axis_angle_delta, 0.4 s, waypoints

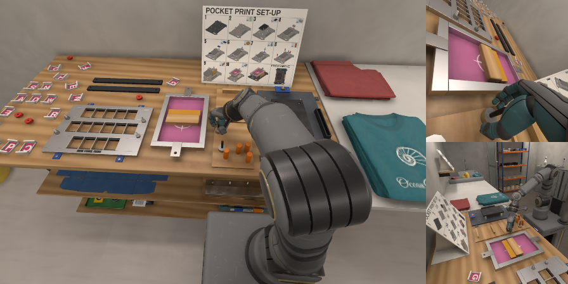R 447 166 29, 0 0 -100, 77 64 0, 36, tips 13 15 105, 17 64 106, 3 64 106. Base. Head 3 54. Camera 12 162 544, 58 3 -81, 5 -100 0

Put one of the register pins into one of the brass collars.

position: 0.0 -0.1 -0.9; rotation: 0.75 0.66 -0.06 0.4; gripper: 3.6; thumb: 0.0 0.1 0.0; index: 0.0 -0.2 0.0; middle: 0.0 -0.2 0.0
base: 0.1 0.0 0.0
